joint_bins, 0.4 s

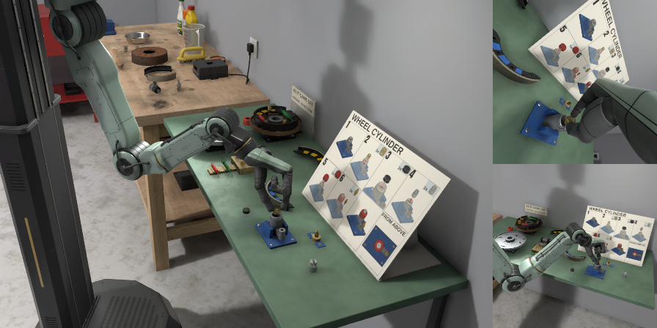R joints 21 14 113 4 -81 -39, 630 -207 979, 14 -40 -91, 98 19 6, 5, tips 19 40 148, 21 73 150, 8 54 76, -13 52 67. Torso joints 679. Base. Camera 601 -1313 1728, -4 87 -49, 100 6 2

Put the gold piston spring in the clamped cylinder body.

128 125 125 128 134 128 0 128 128 128 128 128 128 128 128 128 128 128 128 128 128 128 128
